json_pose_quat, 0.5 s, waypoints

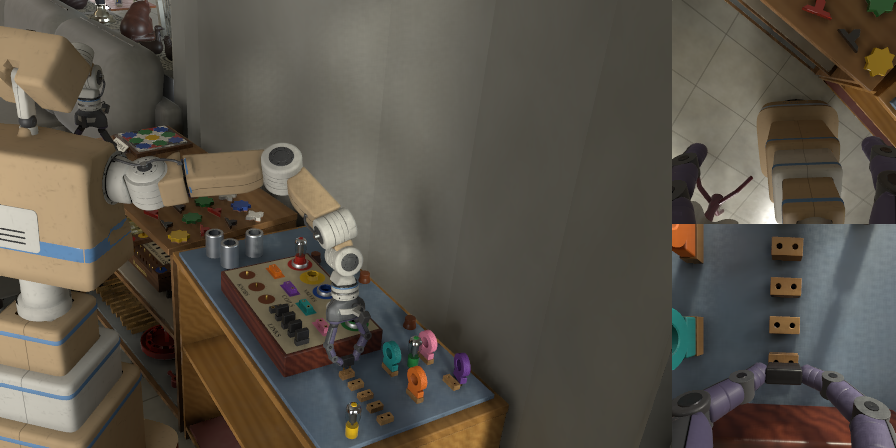R -13 -763 65, -15 -14 -98, -67 74 0, 23, tips 0 -20 145, 0 19 146. L 404 69 255, 0 0 -100, 0 -100 0, 126, tips 0 75 146, 0 -74 147. Base. Camera -1322 -980 1079, 87 18 -46, 23 -97 6
{"right": {"position": [-0.013, -0.763, 0.065], "rotation": [0.096, 0.359, -0.928, 0.037], "gripper": 0.023, "thumb": [0.000, -0.020, 0.145], "index": [0.000, 0.019, 0.146]}, "left": {"position": [0.404, 0.069, 0.255], "rotation": [0.001, -1.000, 0.000, 0.001], "gripper": 0.126, "thumb": [0.000, 0.075, 0.146], "index": [0.000, -0.074, 0.147]}, "base": [0.000, 0.000, 0.000]}

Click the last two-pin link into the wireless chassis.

{"right": {"position": [0.021, -0.701, 0.140], "rotation": [0.094, 0.364, -0.926, 0.038], "gripper": 0.008, "thumb": [0.000, 0.009, 0.130], "index": [0.000, -0.021, 0.121]}, "left": {"rotation": [0.000, -1.000, 0.000, 0.001]}, "base": [0.000, 0.000, 0.001]}
